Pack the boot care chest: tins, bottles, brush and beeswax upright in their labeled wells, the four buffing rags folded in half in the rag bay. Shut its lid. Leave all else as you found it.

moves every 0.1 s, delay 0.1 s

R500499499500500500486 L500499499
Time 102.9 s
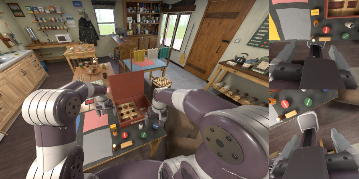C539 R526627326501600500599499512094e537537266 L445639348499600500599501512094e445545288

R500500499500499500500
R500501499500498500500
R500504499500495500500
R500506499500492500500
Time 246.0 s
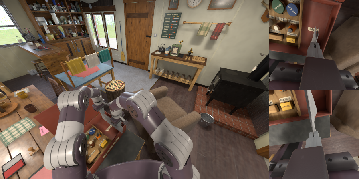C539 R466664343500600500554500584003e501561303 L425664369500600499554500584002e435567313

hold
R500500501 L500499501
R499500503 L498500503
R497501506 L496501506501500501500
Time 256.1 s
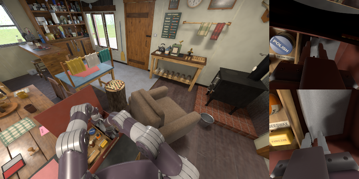C539 R446712344500600500552500585022e481601313 L404712370492599505552500585022e423599325

R510467502 L510467502499500498500
R513468504 L514468504498500498500
R514469505 L515469504498500497500
R514470505500500500500 L515469504498500497500
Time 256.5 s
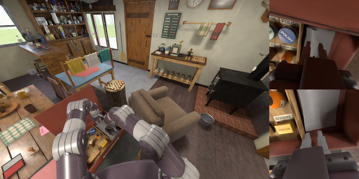C539 R450699346500600500552500585022e485589313 L408699372495600504552500585022e425590323

R514469505 L515469504498500497500
R514470505 L515470504498500497500
R512475504 L513474504
R510480503 L510480502499500498500
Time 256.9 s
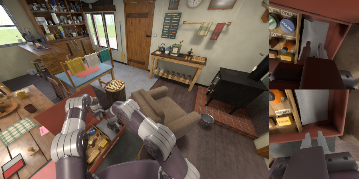C539 R455687348499600500552500585022e491579312 L413687374499600501552500585022e428583321

R507486501 L507486501
R504491500 L505491501
R502496500
hold
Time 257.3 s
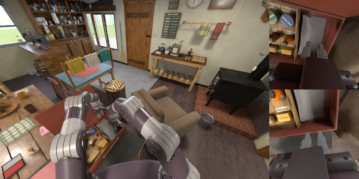C539 R458682349500600500552500585022e492576311 L416682375500600500552500585022e429581321

hold
hold
R505499500500499500521 L503498498500499500521
R510499502500497500500 L507498496500497500500
R517499504500494500500 L512499495500494500500
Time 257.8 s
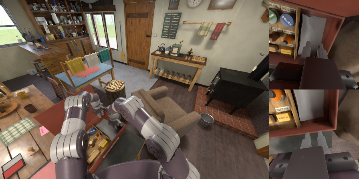C539 R459682349500600500551500586041e493576312 L416682374500600500551500586037e430581320

R524499506500491500500 L517499493500491500500
R532499509501488500500 L523499489499488500500
R538499512501485500500 L529498487499485500500
R542499513500484500500 L532499486500484500500
